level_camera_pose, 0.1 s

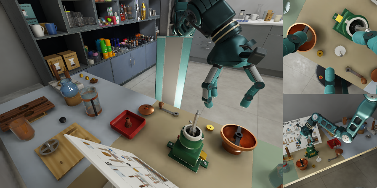R 216 222 290, 1 97 -26, -82 16 55, 81, tips 0 -49 153, 42 24 153, -42 24 152. Base. Camera 447, -2 56 83, 100 3 0
R554556322501597474418516555081t500500500i500500500m500500500 B500500500

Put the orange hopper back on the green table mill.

R565563327506591459417527549092t500492500i507504500m493504500
